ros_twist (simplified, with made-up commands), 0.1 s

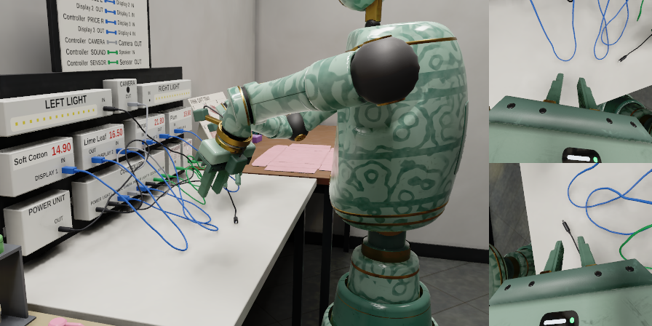R 416 52 93, -18 54 -82, 98 2 -20, 28. L 365 354 158, 44 -25 -86, -49 -87 0, 28. Base. Camera 36 1252 425, 27 -94 -22, -96 -27 0

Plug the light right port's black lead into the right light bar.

right_twist: {linear: {x: -0.043, y: 0.133, z: -0.095}, angular: {x: -0.10, y: -0.41, z: 0.59}}
right_gripper: {position: 0.028}
left_twist: {linear: {x: 0.000, y: 0.000, z: 0.000}, angular: {x: 0.00, y: 0.00, z: 0.00}}
left_gripper: {position: 0.028}
cmd_vel: {linear: {x: 0.000, y: 0.000}, angular: {z: 0.00}}
